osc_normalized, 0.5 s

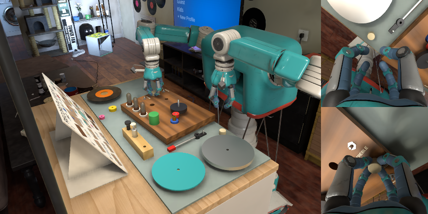R 441 -105 58, 2 1 -100, -99 -16 -2, 17, tips 0 -15 122, 16 0 121, 0 16 121, -15 0 121. L 324 240 137, 1 -1 -100, 100 9 1, 32, tips 0 23 123, 22 0 123, 0 -22 123, -23 0 123. Base. Camera 823 894 584, -33 -81 -49, -91 41 -6

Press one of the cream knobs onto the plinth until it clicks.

[0.001, 0.005, -0.075, 0.000, 0.000, 0.000, 0.97, 0.000, 0.000, 0.000, -0.006, -0.006, -0.013, 0.006, 0.001, 0.006, 0.000, 0.000, 0.000, -0.002, 0.000, 0.001, 0.000, 0.000, 0.000, 0.49, 0.000, 0.000, 0.000, 0.000, 0.000, 0.000, 0.000, 0.000, 0.000, 0.000, 0.000, 0.000, 0.000, 0.000, 0.000]
